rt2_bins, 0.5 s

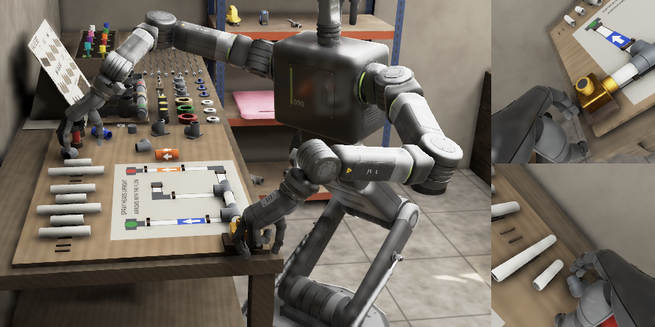R 567 -402 922, -1 -1 -100, 91 -41 -1, 70, tips 15 4 124, 23 90 125, 6 89 126, -10 40 66, -22 39 59. L 614 272 886, 0 0 -100, -78 63 0, 44, tips 15 -17 124, 24 -76 125, 7 -76 125, -10 -40 66, -21 -39 60. Base. Camera 1534 1038 1571, -69 -61 -38, -67 74 2

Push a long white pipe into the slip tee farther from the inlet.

0 141 100 124 131 126 131 67 128 128 128 128 128 128 128 128 128 128 128 128 128 128 128 128 128 128 128 128 128 138 128 128 128 128 128 128 128 128 128 128 128 128 128 128 128 128 128 128
